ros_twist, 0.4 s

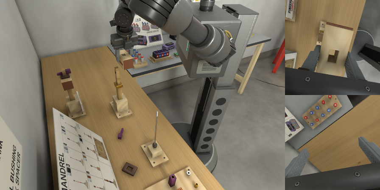R 473 -422 442, 0 0 -100, 0 100 0, 110. L 446 126 337, 9 -22 -97, -92 -40 0, 50. Base. Camera 398 896 724, -4 -78 -63, -100 5 0

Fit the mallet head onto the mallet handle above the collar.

right_twist: {linear: {x: 0.000, y: 0.000, z: 0.000}, angular: {x: 0.00, y: 0.00, z: 0.00}}
right_gripper: {position: 0.110}
left_twist: {linear: {x: 0.034, y: -0.003, z: -0.004}, angular: {x: 0.00, y: 0.00, z: -0.01}}
left_gripper: {position: 0.040}
cmd_vel: {linear: {x: 0.000, y: 0.000}, angular: {z: 0.000}}
